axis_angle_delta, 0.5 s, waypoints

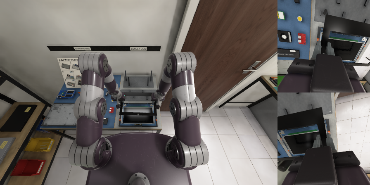R 442 -136 124, 18 7 -98, 1 -100 -7, 20. L 444 142 129, 18 -8 -98, -3 -100 7, 20. Base. Head 0 55. Camera 15 0 865, 57 0 -82, 0 -100 0

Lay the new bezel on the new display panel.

right position: -4.8 -0.2 -5.5; rotation: -0.03 1.00 0.03 10.0; gripper: 1.7
left position: -4.9 0.3 -5.4; rotation: 0.08 1.00 0.01 10.3; gripper: 1.7
base: 0.0 0.0 0.0
